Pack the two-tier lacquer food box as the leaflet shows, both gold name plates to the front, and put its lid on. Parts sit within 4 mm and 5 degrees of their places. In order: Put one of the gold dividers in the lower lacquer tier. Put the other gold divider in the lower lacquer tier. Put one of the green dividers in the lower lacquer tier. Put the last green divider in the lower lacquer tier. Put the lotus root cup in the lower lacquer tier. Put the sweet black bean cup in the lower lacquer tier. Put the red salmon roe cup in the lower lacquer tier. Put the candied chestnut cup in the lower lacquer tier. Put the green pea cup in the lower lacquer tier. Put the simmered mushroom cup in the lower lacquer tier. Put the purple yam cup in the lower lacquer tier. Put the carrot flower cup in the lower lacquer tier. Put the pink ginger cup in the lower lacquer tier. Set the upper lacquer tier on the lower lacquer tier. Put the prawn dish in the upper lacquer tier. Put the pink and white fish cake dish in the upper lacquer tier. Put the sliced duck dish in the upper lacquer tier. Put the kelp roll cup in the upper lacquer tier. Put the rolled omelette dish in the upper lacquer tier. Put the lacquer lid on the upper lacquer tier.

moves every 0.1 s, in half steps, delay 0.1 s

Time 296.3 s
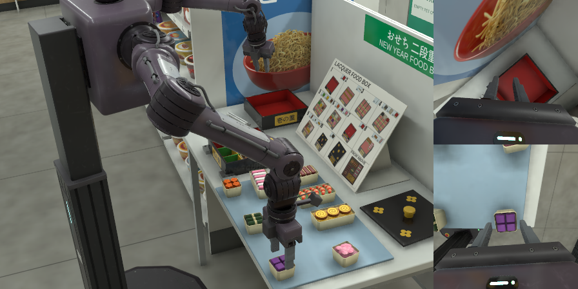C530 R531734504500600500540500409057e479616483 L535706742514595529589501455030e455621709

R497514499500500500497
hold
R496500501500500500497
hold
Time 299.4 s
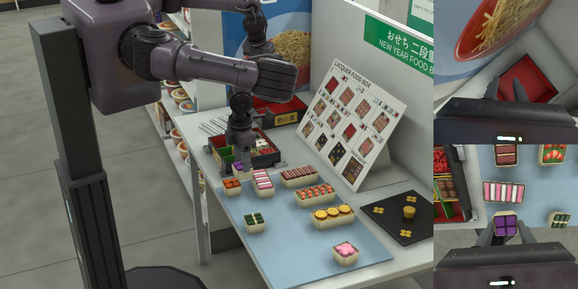C530 R509720598499600499535500406052e531624536 L535706742514595529589501455030e455621709

R474498600502502499500e519494622
R474498598500502500500e508494621
R476498599500502500500e498504609
R474500600e489504606
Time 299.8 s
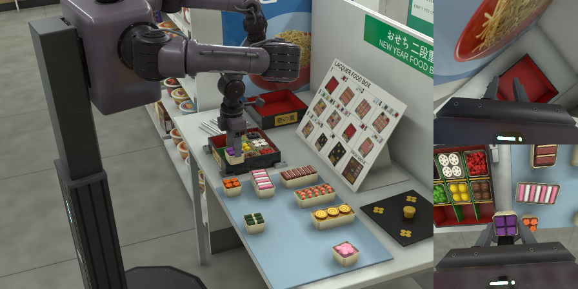C530 R504720620500600499533499406052e533624563 L535706742514595529589501455030e455621710

R475500596502502499500e482490604
R479500588e477486595
R485510565
R489516539
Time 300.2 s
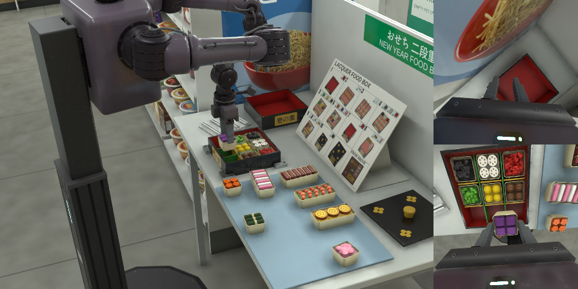C530 R499721641500600500532500405052e529623582 L535706743514595529589500455030e454622710

R494512514
hold
hold
hold
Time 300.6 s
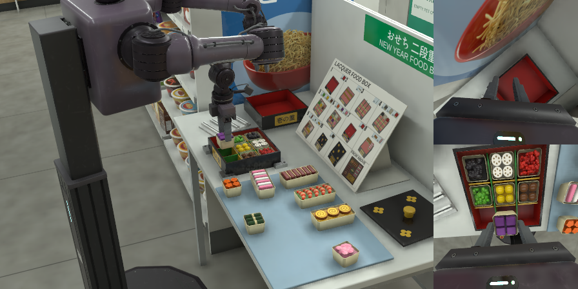C530 R498723645500600500532500405052e528624585 L535706742514595529589500455030e454621710

hold
hold
hold
R500498494
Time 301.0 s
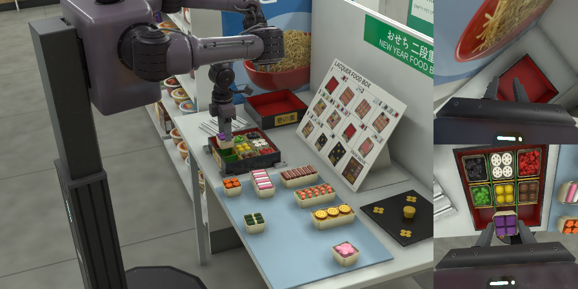C530 R498723645500600500532500405052e528624585 L535706743514595529589500455030e454622710

hold
hold
hold
R499504498
